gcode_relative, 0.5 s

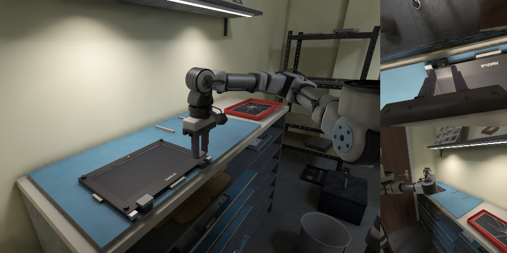R 629 1 63, 1 0 -100, 11 99 0, 35. Base. Camera 345 513 376, 49 -79 -36, -85 -52 -2

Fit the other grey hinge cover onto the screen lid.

G91 G1 X-1.8 Y0.2 Z-5.6 A0.0 B0.0 C0.0 S0.5
